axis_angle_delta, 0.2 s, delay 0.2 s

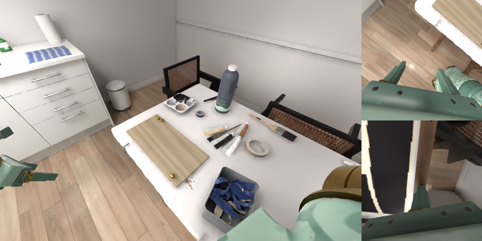R -418 -481 802, 1 -2 -100, -82 -57 0, 0. L 540 236 937, 28 -31 -91, -76 -65 0, 80. Base. Head -29 44. Camera 146 -36 1364, 63 -35 -69, -48 -88 0

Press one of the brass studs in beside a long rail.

right position: 0.2 0.1 -1.0; rotation: 0.51 -0.41 -0.76 0.6
left position: -0.2 -0.2 0.2; rotation: 0.79 -0.61 0.01 0.2
base: 0.0 0.0 0.0
